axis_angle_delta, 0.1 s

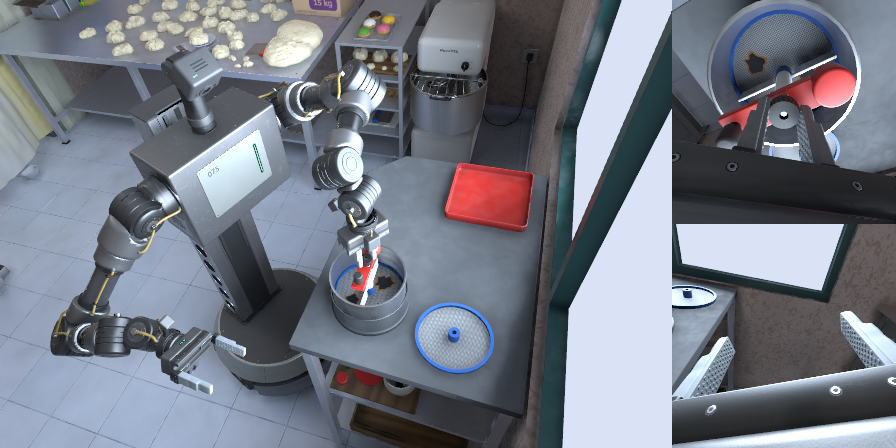R 478 -374 183, 95 29 -7, 30 -86 42, 110. L 548 25 195, 0 0 -100, 30 96 0, 29. Camera 1002 -468 1066, -50 45 -74, 76 64 -11

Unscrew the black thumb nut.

right position: 0.0 0.0 0.0; rotation: 0.05 0.05 -1.00 0.1
left position: 0.0 0.0 0.0; rotation: 0.46 0.24 -0.85 0.1; gripper: 3.9
